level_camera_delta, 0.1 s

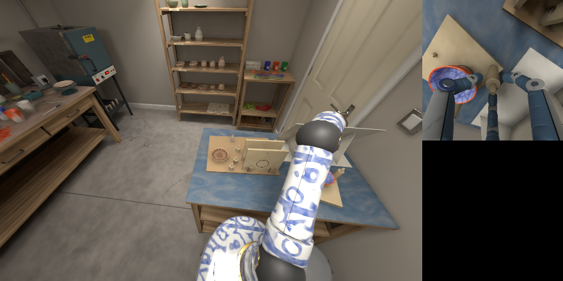R 521 620 455, 3 100 0, 12 0 99, 42, tips 0 -29 146, 25 15 147, -25 15 147. Base. Camera 720, 0 71 70, 100 0 0

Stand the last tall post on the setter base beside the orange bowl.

R491462504501506499501t500498500i501501500m499500500 B500500500
